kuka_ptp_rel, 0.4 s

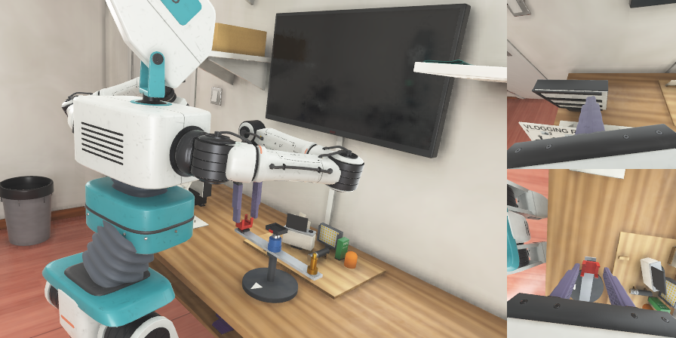R joints 84 41 -80 131 -90 99 12, 322 -137 163, 1 -1 -100, 98 -22 1, 57. L joints 81 71 -53 125 -110 89 48, 507 318 330, 67 2 -74, 0 -100 -3, 0. Torso joints 337. Base. Camera -539 -774 600, 78 57 -26, 60 -79 9

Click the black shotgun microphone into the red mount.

R: PTP_REL {A1 3.01, A2 3.13, A3 3.05, A4 0.42, A5 0.61, A6 1.63, A7 -2.83}
R: GRIP(97.4)
